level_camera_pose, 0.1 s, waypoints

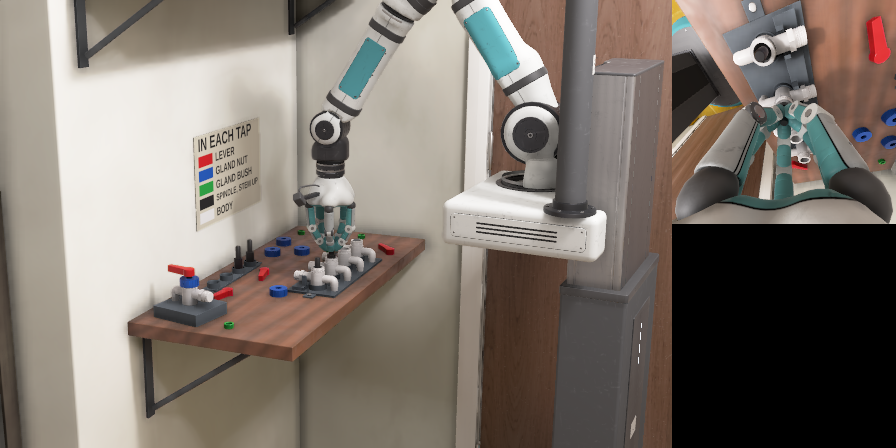R -11 583 2069, 1 100 3, 8 -3 100, 6, tips 0 -9 147, 10 -2 147, 7 9 147, -7 10 147, -11 -3 147. Base. Camera 666, 0 25 97, 100 0 0
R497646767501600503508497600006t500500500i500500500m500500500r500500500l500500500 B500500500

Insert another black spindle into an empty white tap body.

R497649767500600503508497600000t500512493i485503491m491488492r508489492l510504494 B500500501
